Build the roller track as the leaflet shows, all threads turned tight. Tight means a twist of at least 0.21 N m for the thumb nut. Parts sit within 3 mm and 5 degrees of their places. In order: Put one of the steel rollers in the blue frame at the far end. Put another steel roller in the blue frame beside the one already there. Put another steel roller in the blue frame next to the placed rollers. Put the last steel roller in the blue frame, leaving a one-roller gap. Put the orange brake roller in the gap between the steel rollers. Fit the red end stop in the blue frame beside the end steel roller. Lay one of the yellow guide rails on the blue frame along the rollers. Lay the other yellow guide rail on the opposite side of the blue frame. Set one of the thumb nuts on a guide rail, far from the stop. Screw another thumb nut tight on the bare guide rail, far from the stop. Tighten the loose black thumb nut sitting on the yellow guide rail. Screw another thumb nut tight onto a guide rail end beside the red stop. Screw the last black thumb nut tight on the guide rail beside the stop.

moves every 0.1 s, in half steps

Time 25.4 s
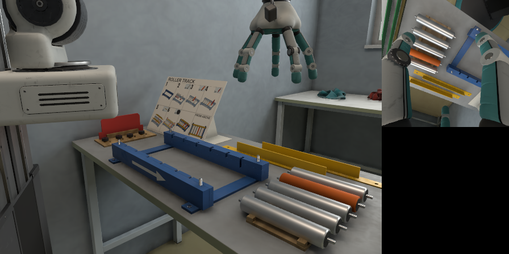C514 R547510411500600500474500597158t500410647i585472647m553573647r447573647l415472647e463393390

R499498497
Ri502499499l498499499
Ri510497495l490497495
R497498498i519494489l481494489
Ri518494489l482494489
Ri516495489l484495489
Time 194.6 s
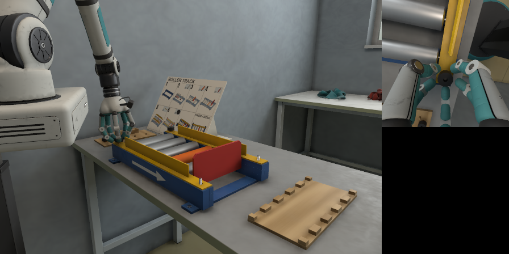C514 R434571494510599488401510495038t500473647i527492647m517522647r484522646l474492646e421424447

R499500497490394512500
R501498498490396512500
R501498498490396512500
R501500498490396512500
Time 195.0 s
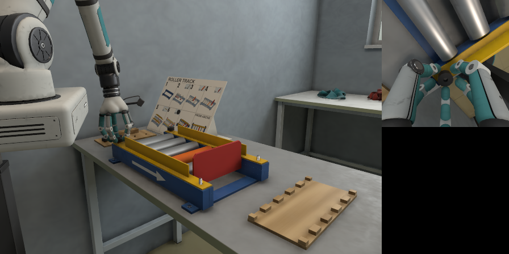C514 R434571494510599488433498426038t500473647i526492647m517522647r484522646l474492646e421424447

R499500497491406511500
R499498497492424509500
R499498497494452506500
R501498498498480503500
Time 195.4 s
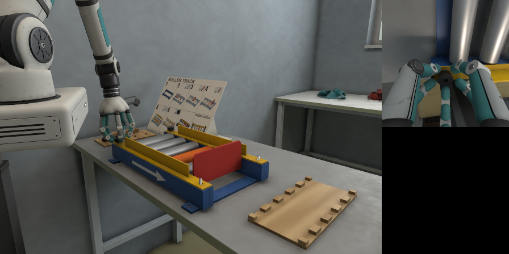C514 R434572494510599488482490402038t500473647i526492647m517522647r484522646l474492646e421424447

hold
hold
hold
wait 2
R500500500
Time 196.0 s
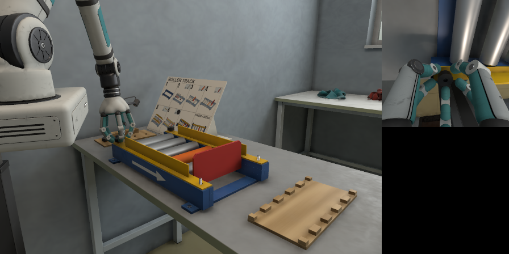C514 R434572494510599488484490402038t500473647i526492647m517522647r484522646l474492646e421424447

hold
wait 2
Rt500502500i497501500m498498499r501499500l502501500
Rt500505500i495501500m496496499r502497500l504501500
Rt500505500m496496500l504501500
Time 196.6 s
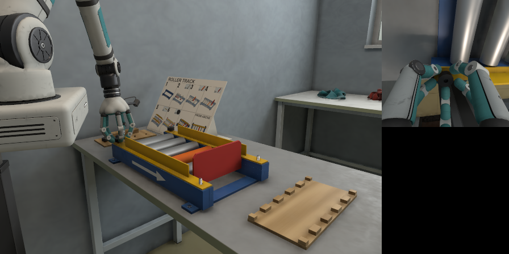C514 R434572495510599488484490402033t500476647i524492647m514520646r485521646l476492647e421424447

R499498497501504498500t500505500i495501500m497496500r502496500l505501500
R499498497503528495500t500505500i495502500m497496500r502496500l505502500
R499498497506556494500t500505500i495502500m497496500r502496500l505502500
R501500498508580491500t500503500i499501499m499500500r503497500l502501500
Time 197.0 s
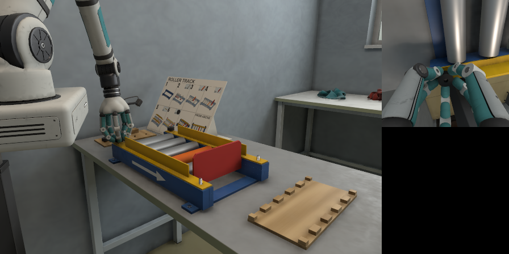C514 R434572495510599488457493410026t500480647i520493648m513517648r487517647l479494647e421424447

R499500497510596488500i497502499m498498499r501499500l502500499
R499500497510604488500t500505497i492503496m495494496r504495497l507501496
R499500497510606488500t500509495i486505493m491489493r506491494l512503494
R499500497510606488500t500511494i484506491m490488492r508489493l515504493
